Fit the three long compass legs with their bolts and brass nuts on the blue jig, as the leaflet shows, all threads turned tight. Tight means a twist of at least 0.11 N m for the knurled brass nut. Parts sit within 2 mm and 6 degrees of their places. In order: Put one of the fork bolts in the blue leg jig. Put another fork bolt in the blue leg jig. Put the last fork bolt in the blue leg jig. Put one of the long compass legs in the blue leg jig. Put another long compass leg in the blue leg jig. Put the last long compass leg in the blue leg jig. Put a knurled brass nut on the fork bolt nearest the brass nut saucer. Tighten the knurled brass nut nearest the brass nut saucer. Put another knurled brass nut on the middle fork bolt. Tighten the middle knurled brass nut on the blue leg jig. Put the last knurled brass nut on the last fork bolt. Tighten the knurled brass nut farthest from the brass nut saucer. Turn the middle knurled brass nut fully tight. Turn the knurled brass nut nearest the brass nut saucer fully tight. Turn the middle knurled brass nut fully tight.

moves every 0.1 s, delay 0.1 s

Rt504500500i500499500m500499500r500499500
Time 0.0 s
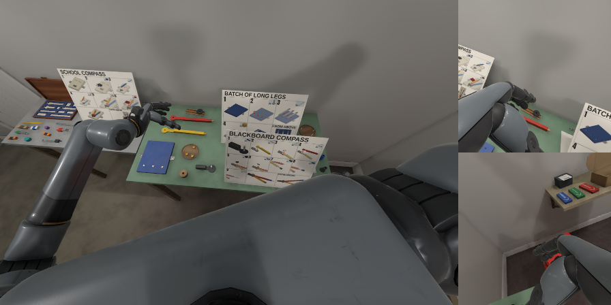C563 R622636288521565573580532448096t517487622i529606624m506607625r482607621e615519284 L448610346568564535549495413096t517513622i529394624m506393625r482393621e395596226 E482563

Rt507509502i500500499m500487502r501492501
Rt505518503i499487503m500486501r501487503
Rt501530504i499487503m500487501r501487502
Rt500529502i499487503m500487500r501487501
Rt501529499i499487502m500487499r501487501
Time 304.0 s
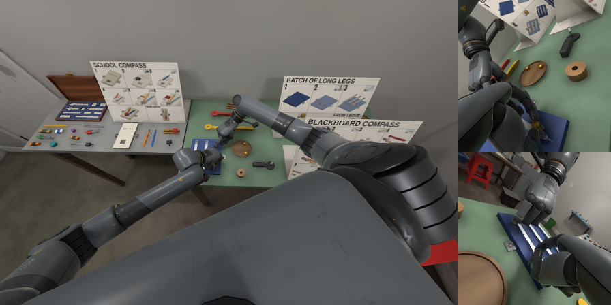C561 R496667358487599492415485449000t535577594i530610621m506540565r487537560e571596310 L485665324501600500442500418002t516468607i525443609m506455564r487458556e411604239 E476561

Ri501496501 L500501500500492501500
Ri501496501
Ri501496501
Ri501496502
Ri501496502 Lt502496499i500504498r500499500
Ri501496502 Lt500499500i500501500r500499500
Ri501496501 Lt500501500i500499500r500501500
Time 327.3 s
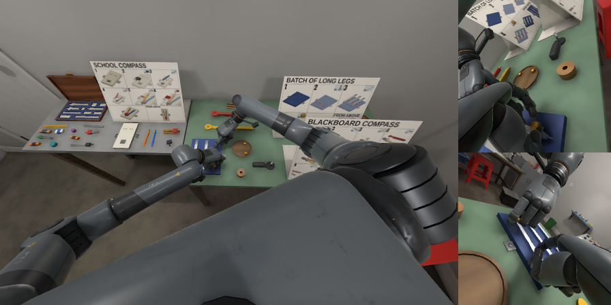C561 R496667358487599492415485449000t535577594i530610620m506540565r487537560e571596310 L486665324499600500419500442009t517471607i525436609m506456574r487460566e406595249 E476561

Ri501496502 L501499500499547499500e511471542
Ri501495502 L502498500499549499500
Ri501495502 L504499499498552499500
Ri501496502 L503499498498553499500
Ri501496502 L503499498499554500500
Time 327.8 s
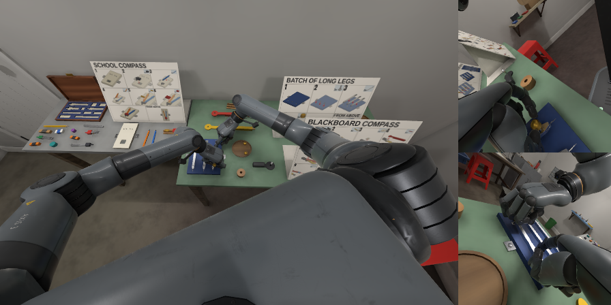C561 R496667358487599492415485449000t535577594i529610621m506540565r487537560e571596310 L487665324500600501407499536009t517471607i525436609m506456575r487460566e417582273 E476561

Ri501496502 L502499498499554500500
Ri501496501 L501499497499554500500
Ri501496501 L500499497499554501500e549490518
Ri501496501 L499500498500554501500
Ri501496501 L499500499500554501500
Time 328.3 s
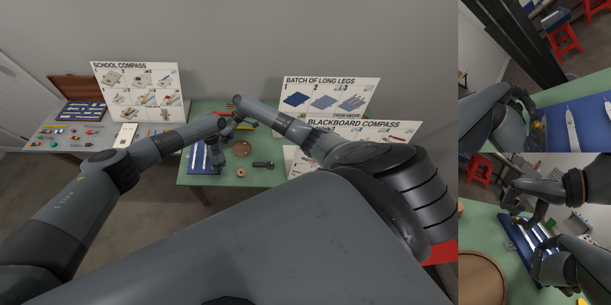C561 R496667358487599492415485449000t535577594i530610621m506540565r487537560e571596310 L487665322501600500470500595009t517471607i525436609m506456575r487460566e438579282 E476561

Ri501496501 L499500498500553501500e528493505
Ri501496502 L499500498500546501500
Ri501496502 L499501499500535501500
Ri501495502 L499501500500521501500
Ri501495502 L499500500
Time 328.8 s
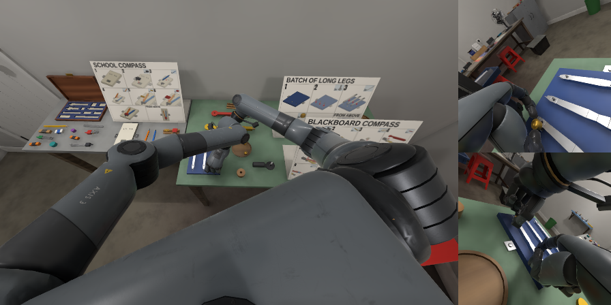C561 R496667358487599492415485449000t535577594i530610621m506540565r487537560e571596310 L486665322500600500557500582009t517471607i525436609m506456575r487460566e450576285 E476561

Ri501496501
Ri501496501
Ri501496501 Lt501499501i500502500
Ri501496502 Lt501496501i500505500
Ri501496502 Lt500496500
Ri501496502 Li500505500
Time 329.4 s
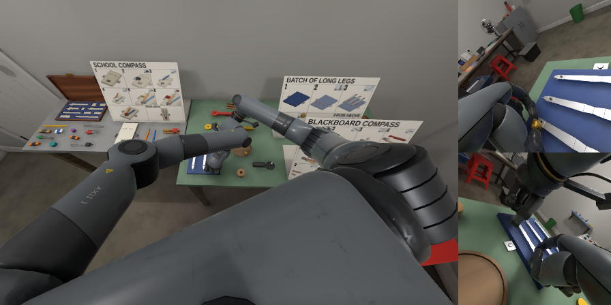C561 R496667358487599492415485449000t535577594i530610621m506540565r487537560e571596310 L486665322500600500559500581005t517469608i525439609m506456575r487460566e450576285 E476561

Ri501496501 Lt500502500i500501500
Ri501496501 Lt501500499i500502499
Ri501496501 Lt501496498i500504497m500500497r500500497
Ri501496501 Lt501493497i500506497
Ri501496502 Lm500500497r500500497
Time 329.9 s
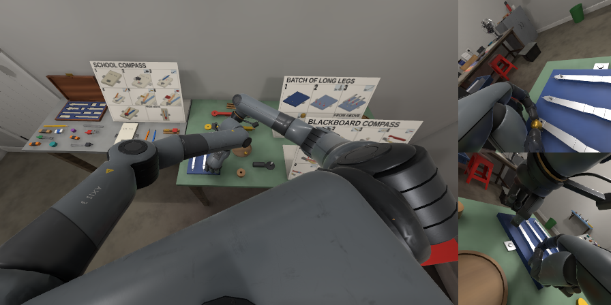C561 R496667358487599492415485449000t535577594i530610620m506540565r487537560e571596310 L486665322500600500559500581003t517469607i525442608m506456573r487460565e450576285 E476561

Ri501496502 L500500500500494500500t501493498i499506498m500500497r500500497
Ri501496502 L501500500500485500500m500500497r500500497
Ri501496501 L501501501500476500500i499507497m500500497r500500497
Ri501496501 L501501501500469500500m500500497r500500497
Ri501496501 L501501502500465500500e491502499
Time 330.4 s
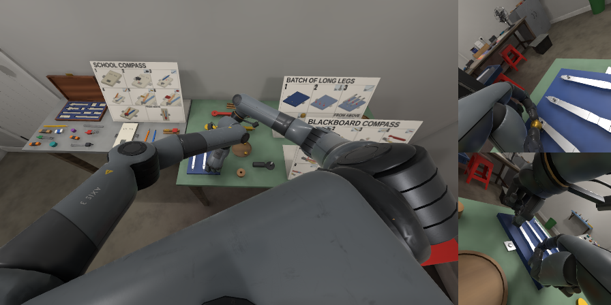C561 R496667358487599492415485449000t535577594i530610621m506540565r487537560e571596310 L486665322500600500536500593002t516467607i525442609m506456568r487460560e449577284 E476561

Ri501496501 L501501502500464500500m500500497r500499498
Ri501496501 L501501502500465500500
Ri501496502 L500501502500465499500m500500497r500499499
Ri501495502 L500501502500464499500e470504494
Ri501496502 L500501502500464500500m500499499r500499499
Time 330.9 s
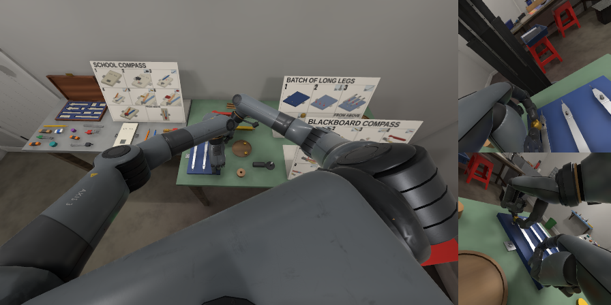C561 R496667358487599492415485449000t535577594i530610620m506540565r487537560e571596310 L487665323500600500470500596002t516468607i525443609m506456564r487459558e437579282 E476561

Ri501496502 L500501502500465500500
Ri501496501 L499501502500465499500
Ri501496501 L499501502501465499500e465505484
Ri501496501 L499501501501465500500
Ri501496502 L498501501500465500500
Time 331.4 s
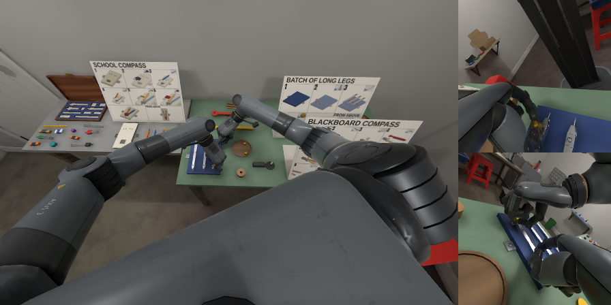C561 R496667358487599492415485449000t535577594i530610620m506540565r487537560e571596310 L487665324500600500418500557002t516468607i525443609m506455564r487458557e420582275 E476561

Ri501496502 L498501501500464499500
Ri501496502 L498501502501464500500e472501480
Ri501496501 L498501501501465500500
Ri501496501 L498501501501465500500
Ri501496501 L498501501500464500500
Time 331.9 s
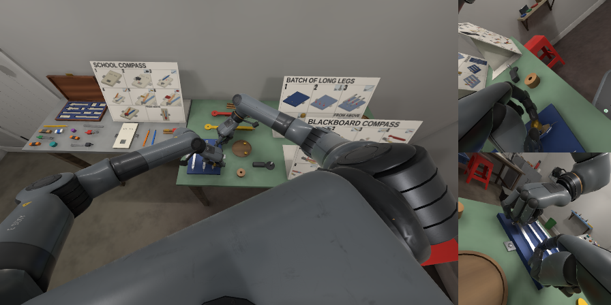C561 R496667358487599492415485449000t535577594i530610621m506540565r487537560e571596310 L486665324500600500400500494002t516468607i525443609m506455564r487458557e406583264 E476561

Ri501496501 L498501500500464500500
Ri501496501 L498501500501465500500
Ri501496501 L499502500501465500500
Ri501496502 L499502500501465501500
Ri501495502 L498502500501469501500
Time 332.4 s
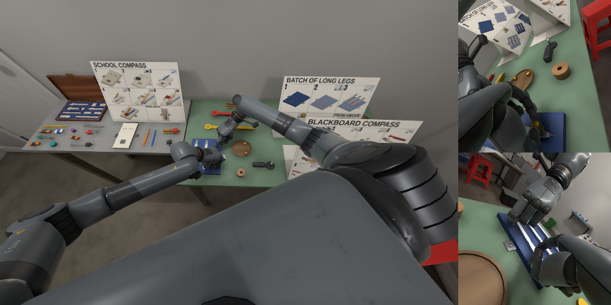C561 R496667358487599492415485449000t535577594i530610620m506540565r487537560e571596310 L486665324501600499421500439002t516468607i525443609m506455564r487458557e404593250 E476561

Ri501496502 L498502500501476501500
Ri501496501 L499501500500486501500
Ri501496501 L499501500500494501500
Ri501496501
Ri501496502
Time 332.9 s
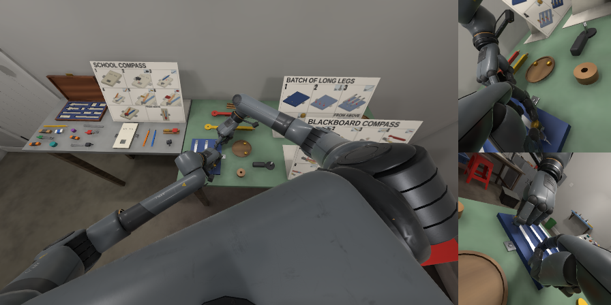C561 R496667358487599492415485449000t535577594i530610620m506540565r487537560e571596310 L485665324501600500448500414002t516468607i525443609m506455564r487458557e411604239 E476561

Ri501496502 Lt503495498i500506496
Ri501496502 Lt501498499i500503498
Ri501496502 Lt500501500i500499500
Ri501496502
Ri501496501 L500501500t500502500i500498500
